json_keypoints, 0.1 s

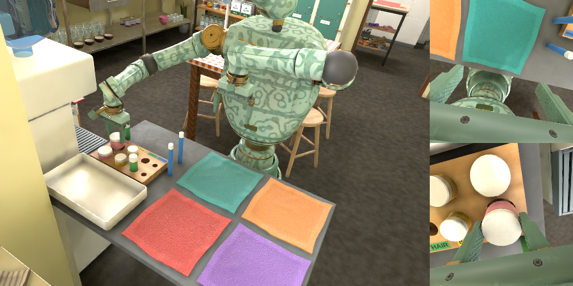R 487 -422 77, 0 0 -100, -1 -100 0, 53. L 349 -14 277, 0 0 -100, 0 -100 0, 110. Base. Camera 1213 346 816, -74 -35 -58, -49 86 11
{"right": {"points": [486.5, -422.3, 196.7, 487.2, -385.6, 76.8, 486.3, -458.6, 76.7]}, "left": {"points": [348.6, -13.9, 397.0, 348.5, -78.8, 277.0, 348.5, 51.2, 277.0]}, "base": [0.0, 0.0, 0.000]}

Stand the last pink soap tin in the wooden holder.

{"right": {"points": [487.0, -421.4, 191.8, 487.8, -386.6, 71.9, 486.9, -455.8, 71.8]}, "left": {"points": [348.5, -13.9, 397.0, 348.4, -78.9, 277.0, 348.4, 51.1, 277.1]}, "base": [0.0, -0.1, -0.001]}
